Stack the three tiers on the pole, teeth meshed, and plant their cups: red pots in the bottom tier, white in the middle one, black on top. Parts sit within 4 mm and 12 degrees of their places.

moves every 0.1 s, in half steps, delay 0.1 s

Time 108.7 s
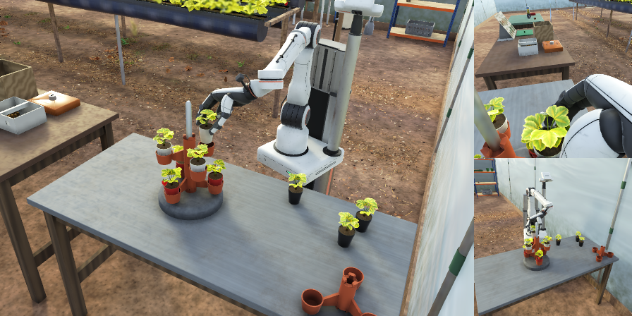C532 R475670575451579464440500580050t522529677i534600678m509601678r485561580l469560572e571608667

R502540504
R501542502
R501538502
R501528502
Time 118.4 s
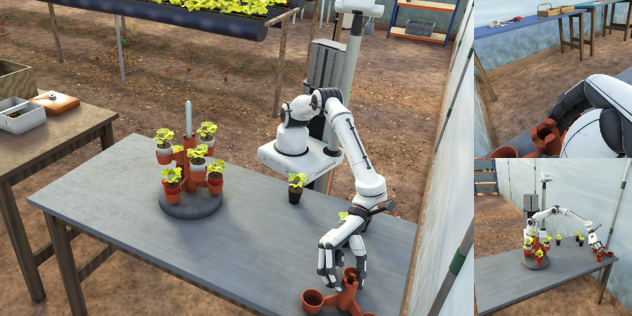C532 R584718438515574434403500477037t522533676i533591678m509591678r486557591l470556582e584648589

Rt501511498i500494498m499495498r500500496
Rr500501496l500501497
R499494503t501513498i499493499m499493498r500501496l500501497
R499476503m500493498r500501496l500501497
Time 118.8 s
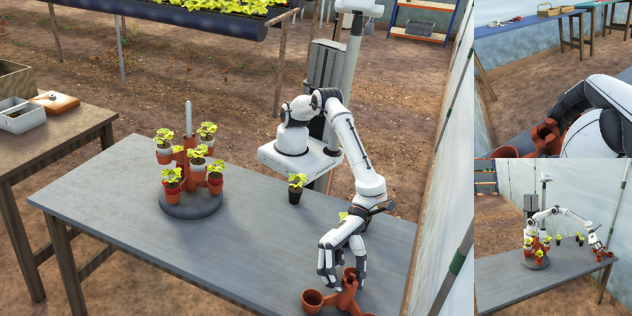C532 R584718438515574434403500477036t522533676i534591677m509591677r486557586l470557578e584648589

R498454505
R485430520500504500500t501515497i499492498m500493498r500501497l500501497
R469424538500510500500t501517496m500492497r500501497l500501497
R458424553500514500500t502519496i499491497m500491497r499502498
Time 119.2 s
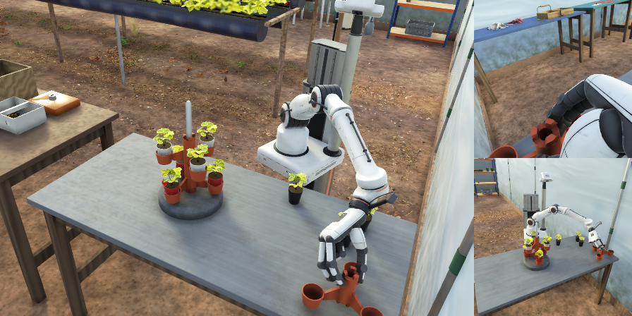C532 R582710440514574434402500479036t521533677i534590678m509590678r486558582l469558575e583644592

R451430563500518500500r499502498
R446434570500520500500r499502499
R446438572503520501500r500502499
R447438574503520501500
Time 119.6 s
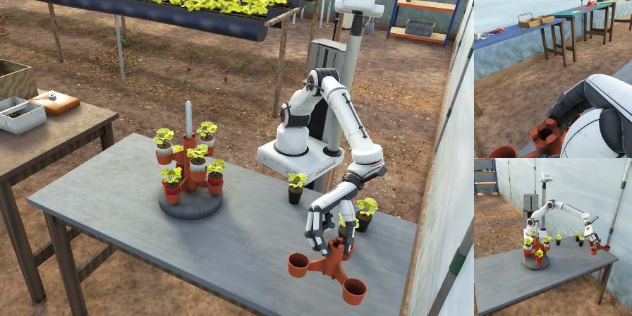C532 R570693454505573432400500493035t521534676i534590678m509590678r486560580l469559572e579629605

R446436576500522500500
R446438576500522500500
R449440573503520501500
R448438575503522501500
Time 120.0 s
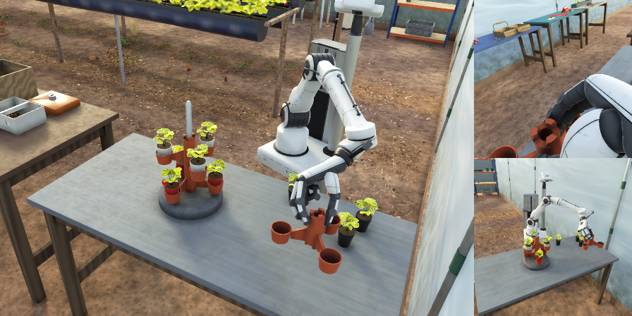C532 R558680470495573432400500508035t521534677i534590678m509590678r486561579l469559572e576620617

R446438576501522502500
R447440574501522502500
R449440573502522499500
R449440573502522499500
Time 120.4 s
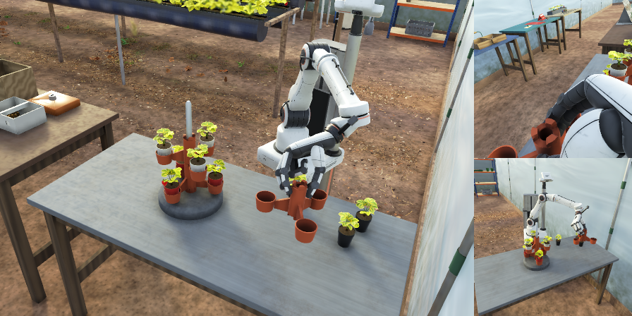C532 R546667486484573434403500523035t521534677i534590678m509590678r486561579l469559572e573615627

R445436574501522502500
R445438574501522502500
R447438574500522500500
R444440571501522502500t504519496
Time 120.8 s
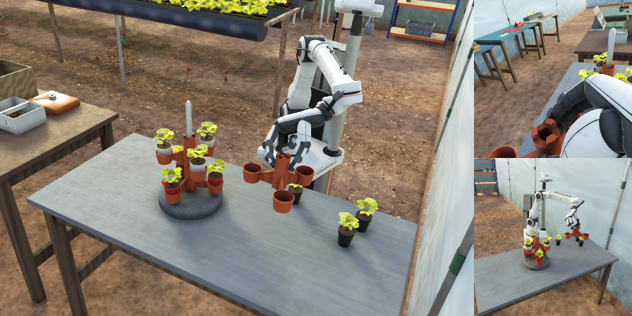C532 R534654502475574437407500538035t521534677i534590678m509590678r486561579l469559572e571611637

R442438572501522502500
R442438572503522501500
R443440569502522499500
R440440568500522500500
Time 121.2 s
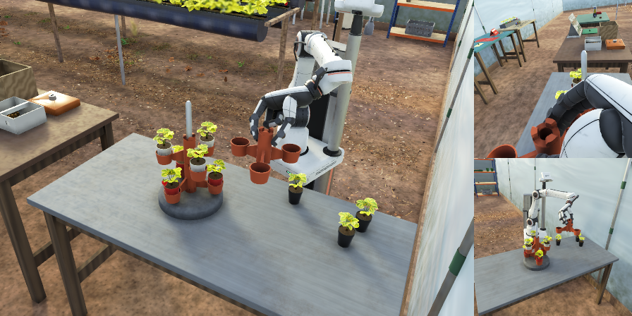C532 R522643516466574442413500550035t522533677i534590678m509590678r486561579l469559572e570610642

R438442567501520502500
R435440566501520502500
R432444565501522502500
R429446562501520502500
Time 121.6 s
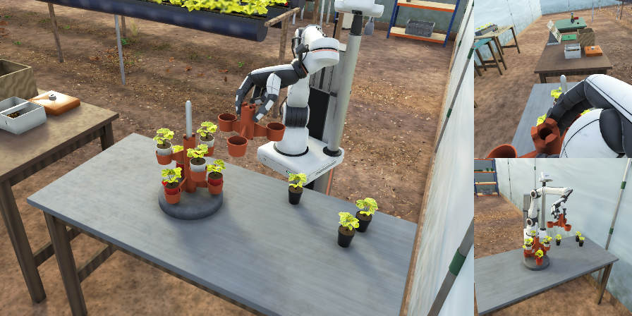C532 R508631530459574447422501562035t522533677i534590678m509590678r486561579l469559572e568609647

R426448559501520502500
R421448559501520502500
R419452555501518502500
R413456551501518502500
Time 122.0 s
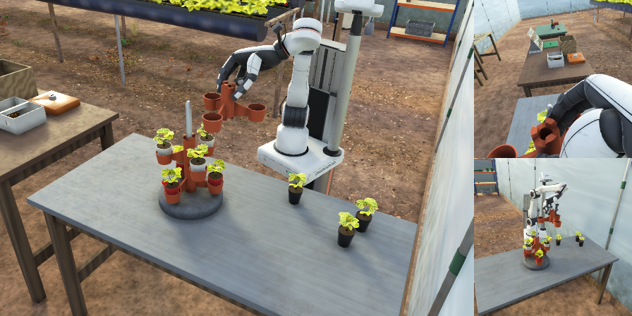C532 R492619543451574454431500573035t522533677i534590678m509590678r486561579l469559572e566609648

R410462548499518503500
R409472540499516503500
R411478535501512502500
R429490523501508502500
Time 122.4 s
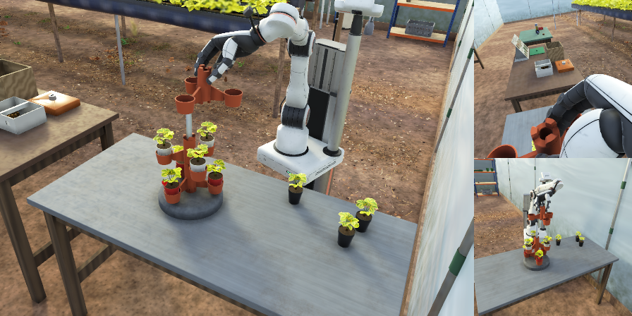C532 R473612554446574460440500580035t522533677i534590678m509590678r486561579l469559572e562610644

R450498515499506503500
R477500508499504503500
hold
R501498502t501519496
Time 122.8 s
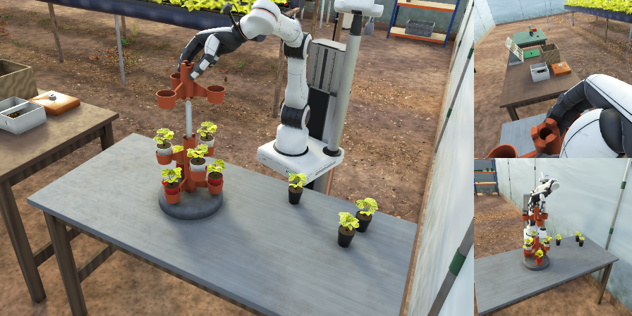C532 R461611557445574462444500583035t522533677i534590678m509590678r486561579l469559572e558611640

hold
hold
R503506503501500497500
R504514505502500495500
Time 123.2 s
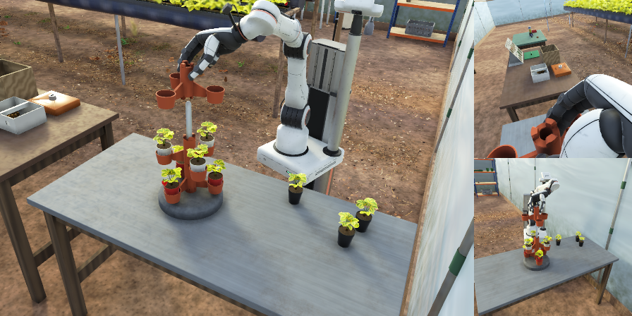C532 R461611557444574462444500583035t521533677i534590678m509590678r486561579l469559572e558611640

R502522504503500497500
R502528504
R502532504
R502538504
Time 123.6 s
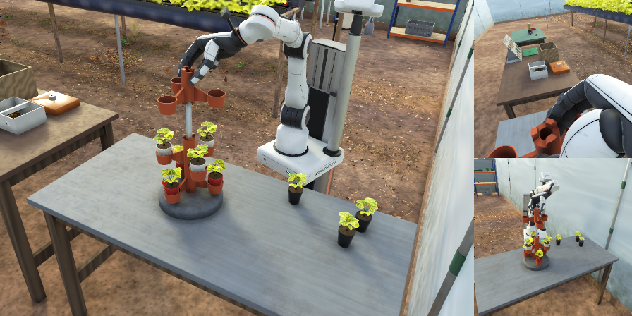C532 R461617557446576464444500583035t521533677i534590678m509590678r486561579l469559572e559610642

R500552504
R499568503
R499578503
R499582503
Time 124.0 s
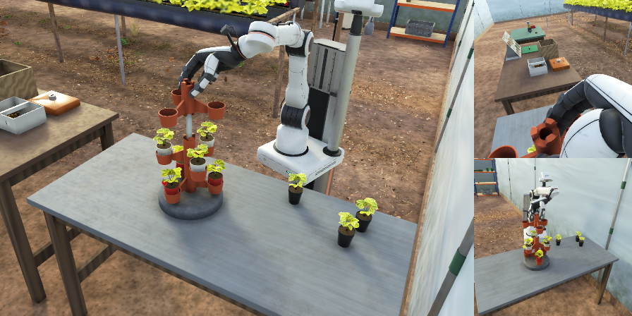C532 R461628557446576463444500583035t521533677i534590678m509590678r486561579l469559572e561609645

R499566503
R499550503
R498526501
hold
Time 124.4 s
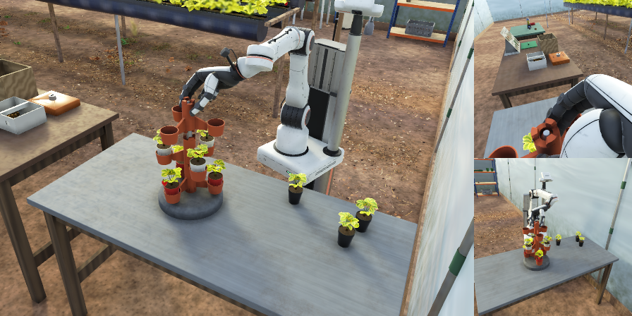C532 R461644557445575463444500583035t521533677i534590678m509590678r486561579l469559572e562609648

hold
hold
R501506502500504500500
R501514502
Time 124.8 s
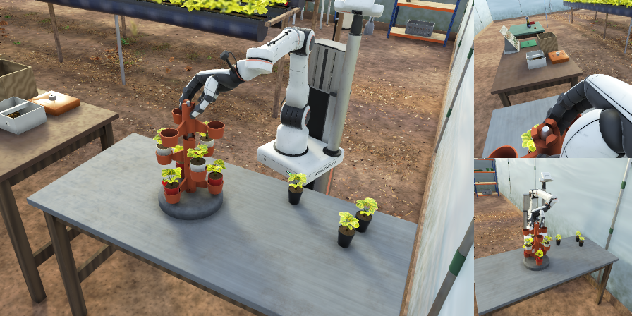C532 R461645557445576464445500584035t521533677i534590678m509590678r486561579l469559572e561609647

R500518500500504500500
R501516502t503519496i498492498m499491496
R501510502
hold
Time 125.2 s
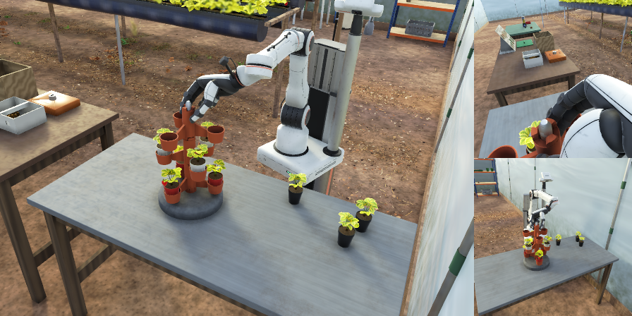C532 R461649557445576465447500584035t521534677i534590678m509590678r486561579l469559572e561609646

hold
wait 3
R501500502
hold
hold
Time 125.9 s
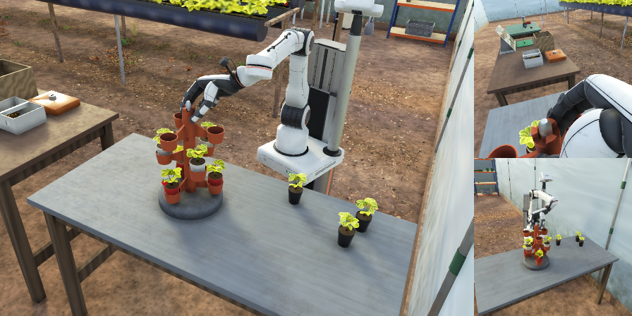C532 R461649557445576465446500584035t522534677i533590678m509590678r486561579l469559572e561609646

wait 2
Rt501510498i499496499m500496498
Rt499500500i500499500m500499500
Rt500499500i500501500m500501500
Rt500499500i500502500m500502500
Rt500498500i500502500m500502500
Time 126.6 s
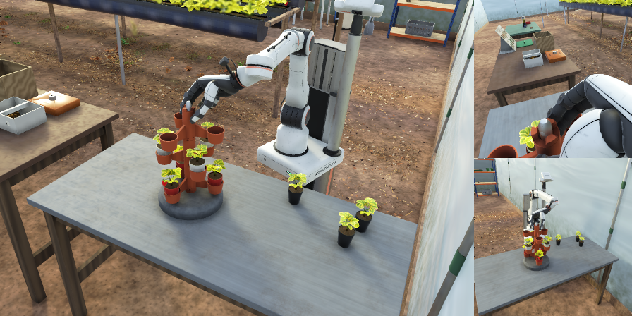C532 R461649557445576465446500584039t522532677i533592678m509591678r486561579l469559572e561609646

Rt500498500i500503500m500503500
Rt500494500i500509500m500510500r500497504l501498504
Rt500497500i500509500r500496505l500498504
Rt500500499r500497509l501498508
Rt500503500r500499506l501498507
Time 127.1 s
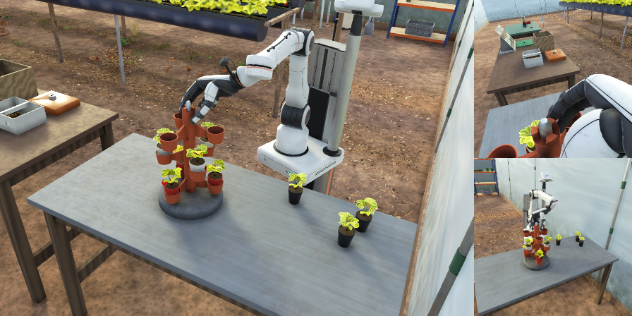C532 R461649557445576465446500584052t521527677i533600678m509600678r486558583l469557575e561609646

Rl501500505
Rr500500503l500500502
Rr500500503l500500503
Rr500500503
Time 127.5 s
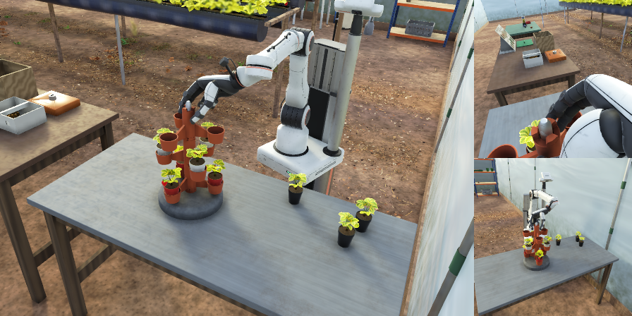C532 R461649557445576465446500584051t522530677i533602678m509602678r486557590l469556582e561609646

Rr500500503
R508492508t500495500i500506500m500506500
R520478515
R531466521
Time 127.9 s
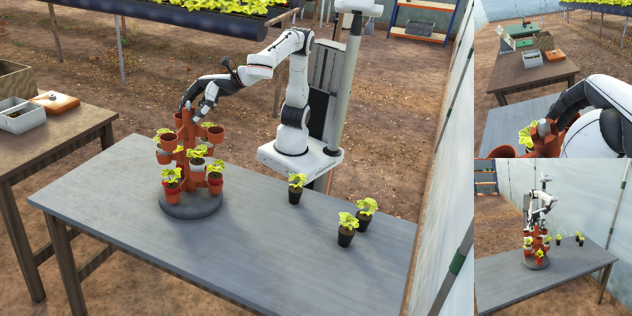C532 R462648558445576465446500584056t522528677i533605678m509605678r486557593l469556584e562609647

R534466522
R540480522502496499500
R555500520502492499500
R572518521499490498500t500495500i500504500m500504500
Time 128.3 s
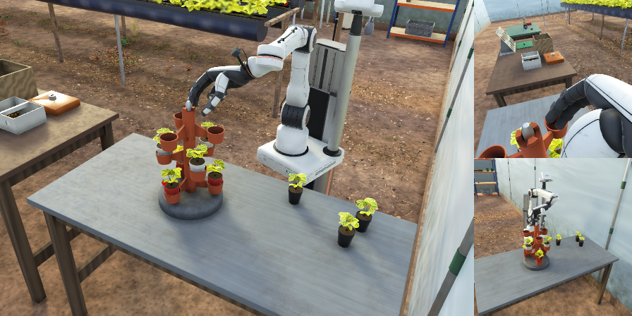C532 R471643562445576464445499583062t522525677i533608678m509608678r486557594l469556584e565608653

R585534519501488497500t500490500i500509500m500509500
R589542518501486497500
R592548516501484497500t500495500
R590550515503484497500
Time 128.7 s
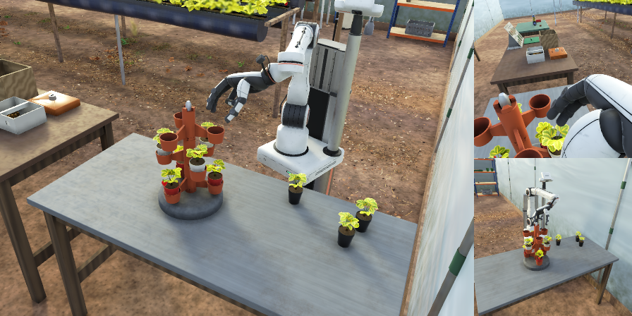C532 R490651565449576459437500577079t521516677i533617678m509617678r486557594l469556584e570608667

R589552513503484497500
R586554512502482495500
R588556511502482495500
R588554511503482497500
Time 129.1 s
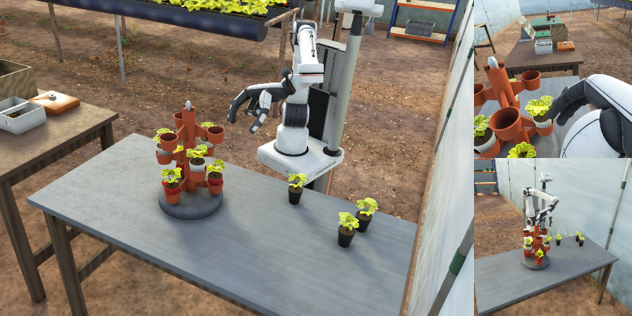C532 R510663568456577454427499569080t521516677i533617678m509617678r486557594l469556584e570609679

R588556511503482497500
R588556511500482496500
R587556510500480496500
R586556512503480497500
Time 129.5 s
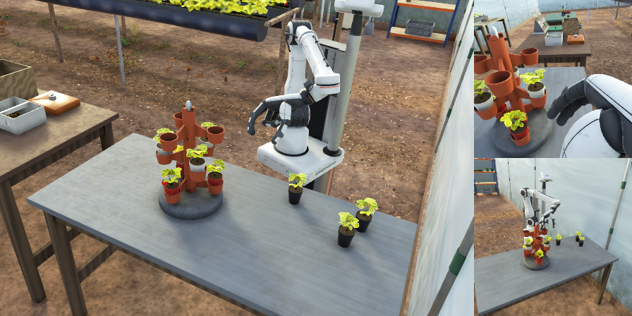C532 R530675570462577449419499559080t521516677i533617678m509617678r486557594l469556584e565611685

R584556513503480497500
R584556513502482495500
R584556513502482495500
R582558512503480497500
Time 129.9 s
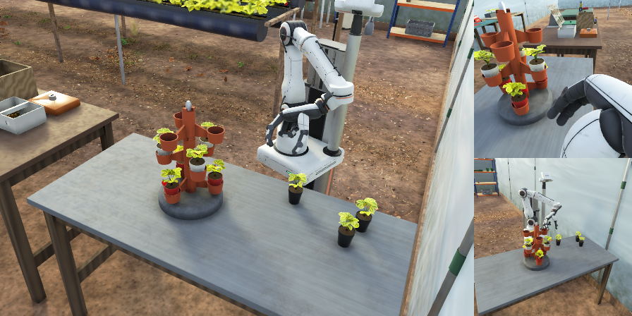C532 R551689573471578445411499546080t521516677i533617678m509617678r486557594l469556584e558611684

R577558510503482497500
R563554503503486497500
R540544496
R519530494502496495500
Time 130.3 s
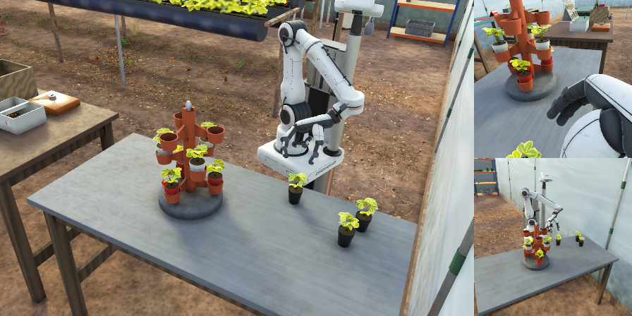C532 R564700574476578443407498538080t521516677i533617678m509617678r486557594l469556584e557610678

hold
R500500500501498497500
hold
hold
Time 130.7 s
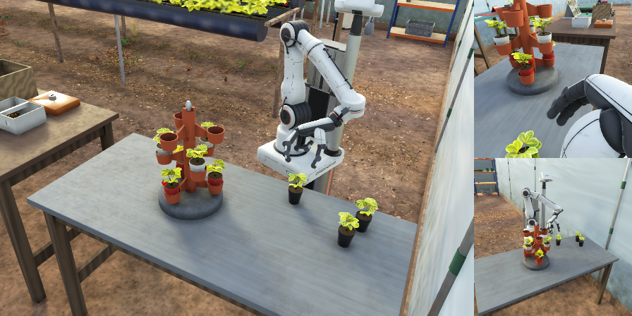C532 R566702573478579443407500537080t521516677i533617678m509617678r486557594l469556584e559609676

hold
hold
hold
R497500499
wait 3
R497518493
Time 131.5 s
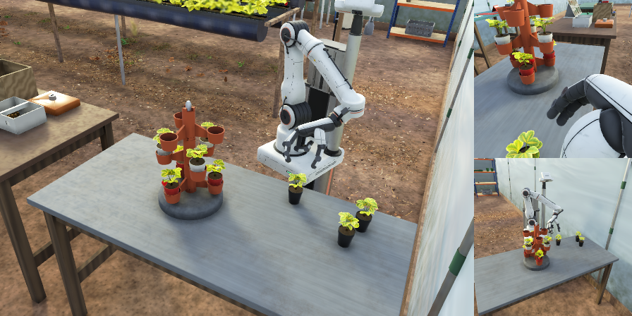C532 R566702572478579443407500536080t521516677i533617678m509617678r486557594l469556584e559609676

R495540483
R492556473
R491560469t500504500i500497500m500497500
R487562466t500506500i500495500m500495500
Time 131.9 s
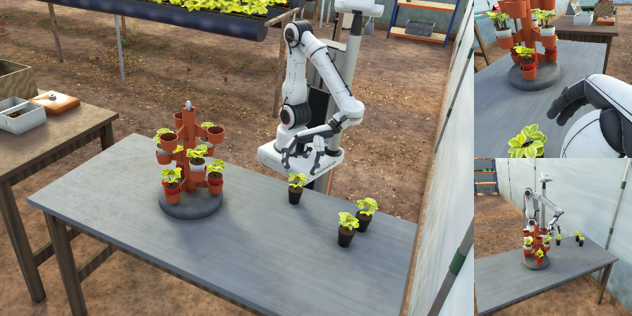C532 R565711568477579443407500536080t521516677i533617678m509617678r486557594l469556584e566608666

R486558464t500506500m500495500
R486546469t500505500i500495500m500495500
R490534476t500501500i500499500m500499500
R493518488t500505500i500497500m500497500r500500498l501500498
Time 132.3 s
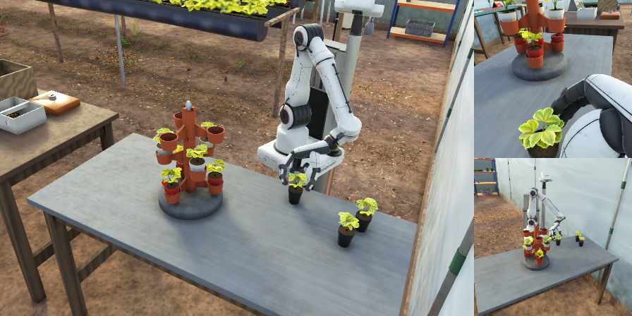C532 R563723561477579443407500537069t522522677i533612678m509612678r486557594l469556584e572608657

Rt500499500i500499500m500499500r500500501l501500500
Rt500503500i500497500m500497500r500500499l501500499
Rt500499500i500499500m500499500r500500501l500500501
Rt500502500i500497500m500498500
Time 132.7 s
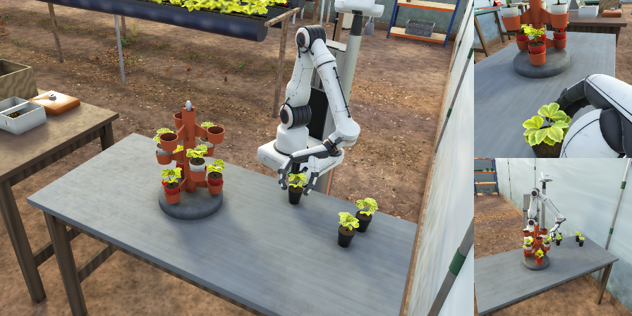C532 R562725559478579443407500536064t522524677i533609678m509609678r486557593l470556584e573608654

Rt500505500i500495500m500495500
Ri500495500
Rt500505500i500495500m500495500
Rt500504500i500495500m500495500
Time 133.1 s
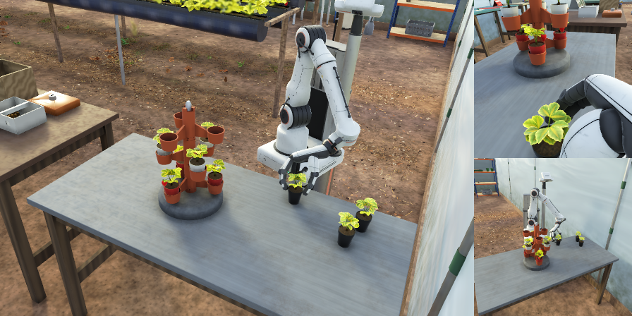C532 R562725559478579443407500536056t522528677i533605678m509604678r486557594l470556584e573608654

Rt500504500i500495500m500495500
Rt500501500i500499500m501500500
Rt500505499i500499499m500499499r500500499l500500499
Rt500510498i500497499m500498499r500500496l501500496
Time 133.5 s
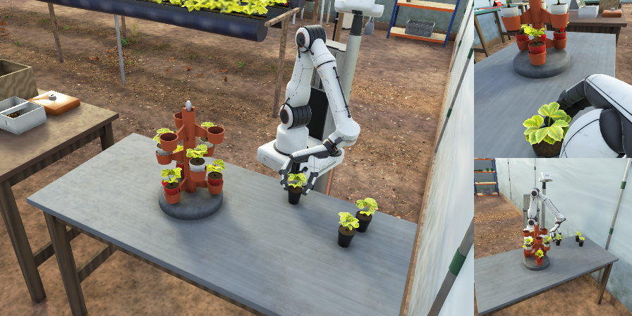C532 R562725559478579443407500536052t522529677i534602678m509602678r486557593l470556584e573608654

Rm500496499
Ri499495499m500495499r500500496l501501496
Rr500500496l501501496
Rt501508499r500500496
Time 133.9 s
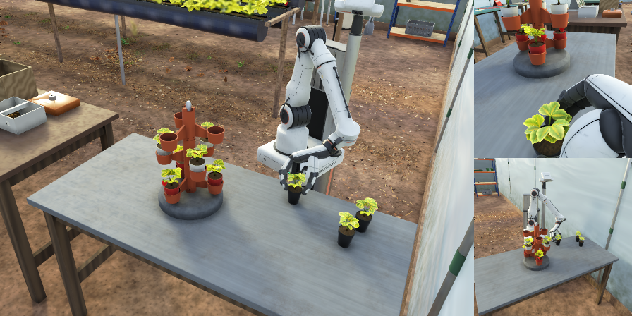C532 R562725559478579443407500536050t521531677i533602678m509602678r486557588l470557579e573608654

Rr500501496l500501497
Rr500501496l500501497
R500494500
R500478500r499501496l500501497
